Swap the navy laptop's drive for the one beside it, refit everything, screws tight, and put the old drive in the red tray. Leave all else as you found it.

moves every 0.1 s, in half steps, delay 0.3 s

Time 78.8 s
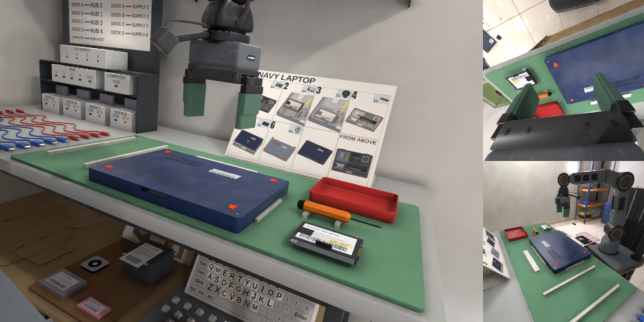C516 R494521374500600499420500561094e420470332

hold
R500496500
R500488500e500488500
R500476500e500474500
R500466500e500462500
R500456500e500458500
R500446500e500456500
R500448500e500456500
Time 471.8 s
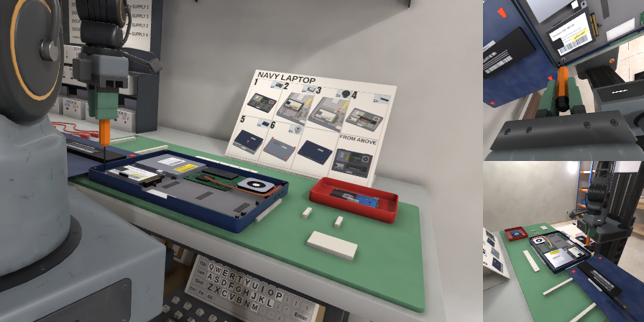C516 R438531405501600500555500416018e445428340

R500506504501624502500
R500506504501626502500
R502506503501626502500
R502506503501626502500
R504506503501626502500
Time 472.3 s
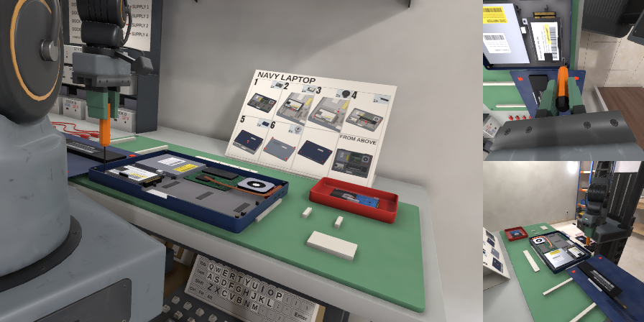C516 R438531406500600500449500414018e445428340

R504506503500624500500
R504506500500624500500
R503506498500624500500
R503506498500626500500
R503506498500626500500
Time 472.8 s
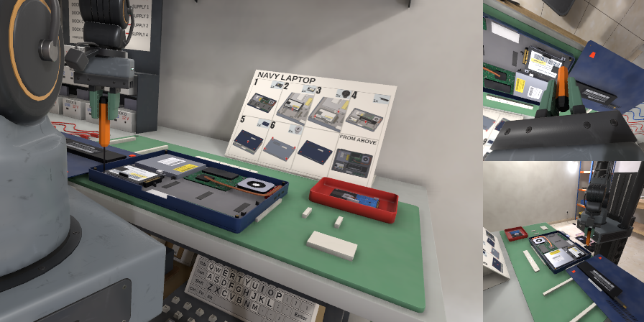C516 R438531407500600500400500509018e446428341

R501506497500624500500
R501506497500624500500
R501506497500624500500
R500506496500624500500
R498506497500624500500
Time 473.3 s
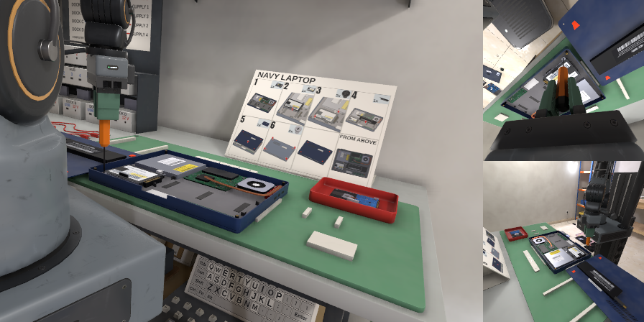C516 R439531406500600500455500589018e446428340

R498506497500626500500
R498506497500626500500
R496506497500616500500
R497506499500574500500
R500506500500530500500
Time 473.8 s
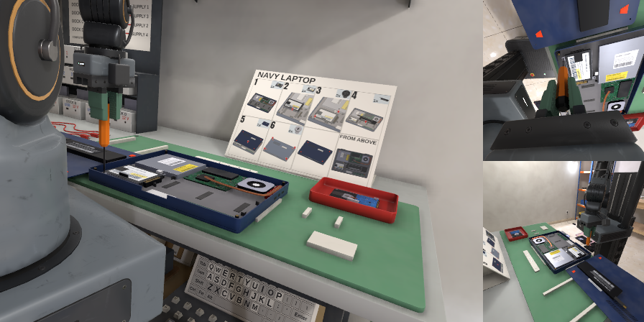C516 R439531405500600500570500572018e446428339

hold
hold
R500498500
R500494500500492500500
R500492500500450500500
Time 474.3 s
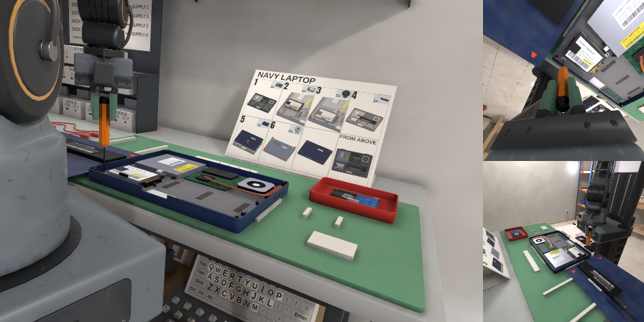C516 R439531405500600500594500535018e446428339

R503496501500406500500
R504500503500382500500
R502500503500378500500
R502500503500378500500
R502500503502376499500
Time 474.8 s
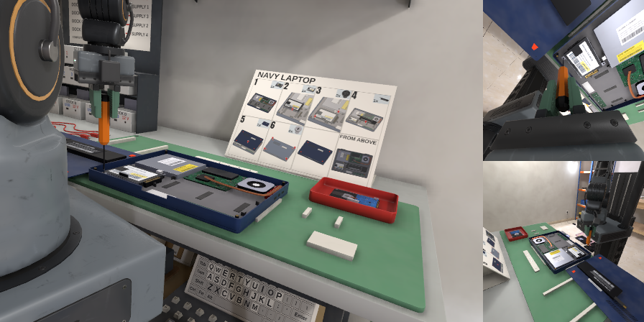C516 R439530405500600500569500573018e446427339

R500500504502376499500
R499498503500378500500
R497500504499378498500
R497500504500376500500
R497500502500376500500
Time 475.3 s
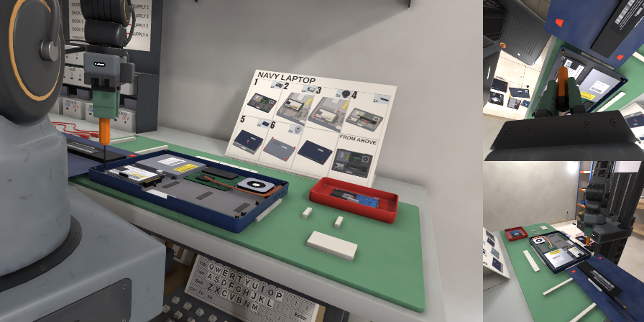C516 R439530406500600500465500593018e446428339

R498498501500378500500
R497500499502378499500
R496500500502376499500
R497500499499376498500
R497500499499376498500
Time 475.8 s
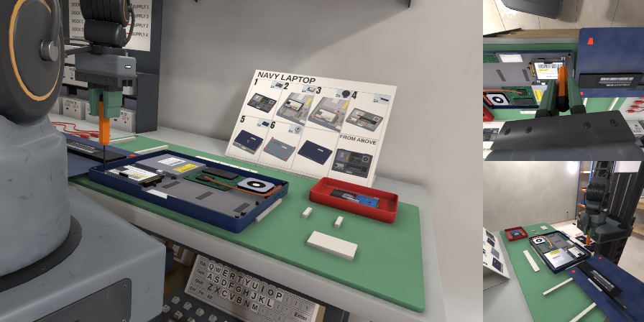C516 R438530407500600500400500509018e446428340

R496500497500378500500
R498498497500378500500
R500498496500376500500
R500500496500376500500
R501500497502378499500
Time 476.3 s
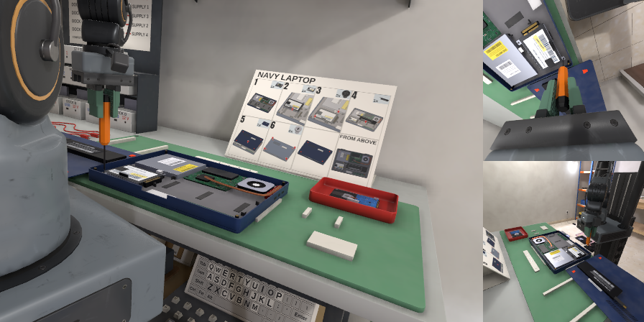C516 R437530406500600500449500414018e445428340

R501500497502378499500
R503500496500376500500
R503500496500376500500
R503500498500378500500
R503500498502386499500
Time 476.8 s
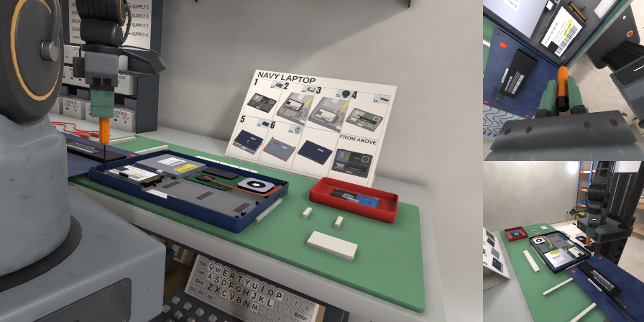C516 R437530405500600500555500416018e446428339

R502504499500426500500
R500508500500480500500
R498508501500544500500
R498504501500594500500
R497504502500618500500
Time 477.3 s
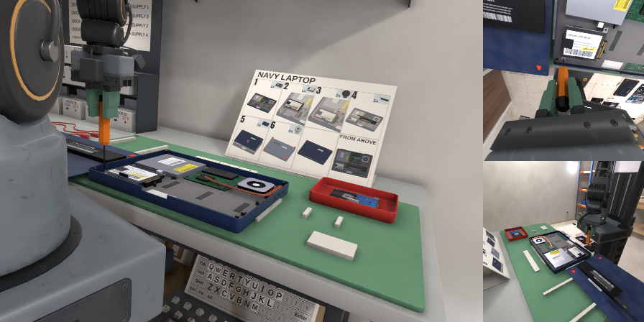C516 R438530405500600500599500489018e446428339

R497504504500624500500
R499506503500626500500
R499506503501624502500
R500506504501624502500
R500506504500624500500
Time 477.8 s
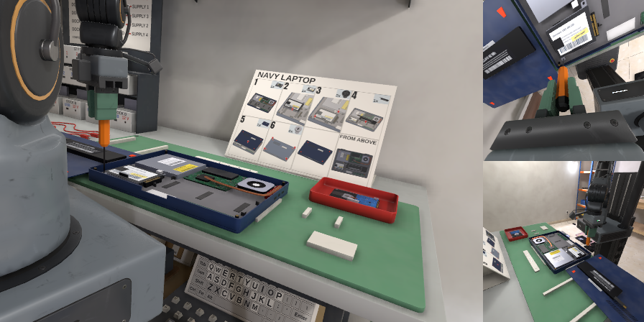C516 R437531405501600500554500416018e445428340

R500506504500626500500
R502506503501626502500
R504506503501624502500
R504506503501624502500
R504506503500624500500
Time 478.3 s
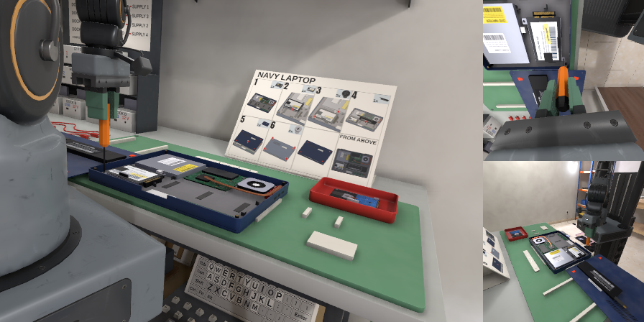C516 R437531406501600500448500415018e445428340

R504506503500624500500
R504506500500626500500
R504506500501626502500
R503506498500624500500
R503506498500624500500
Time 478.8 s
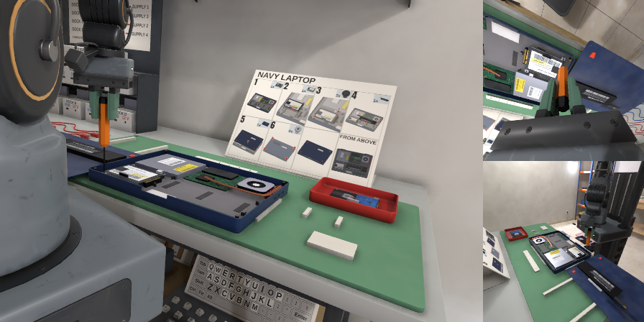C516 R438531407500600500400500498018e445428341

R503506496500624500500
R503506496500624500500
R501506497500624500500
R498506497500626500500
R498506497500626500500
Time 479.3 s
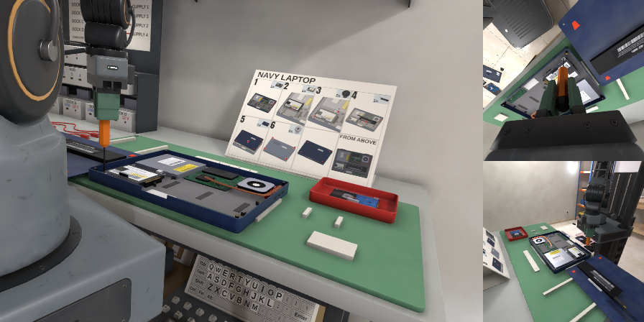C516 R439531406500600500465500594018e446428340

R498506497500624500500
R499506498500624500500
R497506499500616500500
R497506499500574500500
R500506500502530499500
